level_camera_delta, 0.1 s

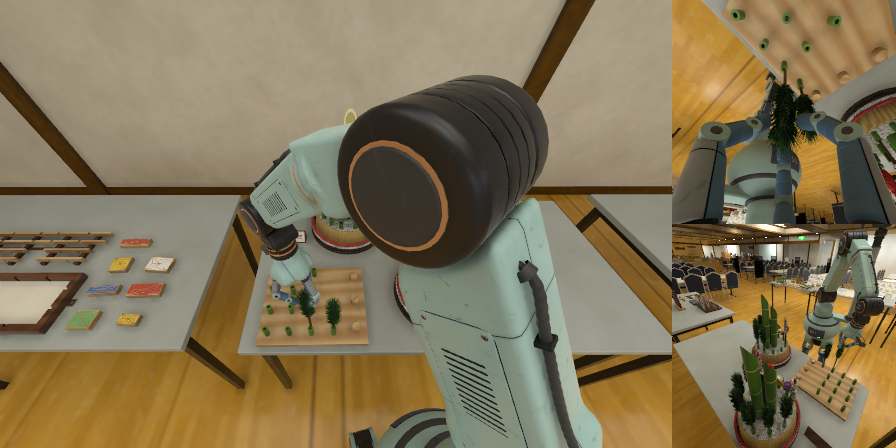R -76 561 284, 20 96 -19, 93 -13 33, 34, tips 0 -25 146, 22 12 146, -22 13 146. Base. Camera 817, 0 73 68, 100 0 0

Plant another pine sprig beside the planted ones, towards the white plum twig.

R512471524500500500485t500508497i491495496m510495496
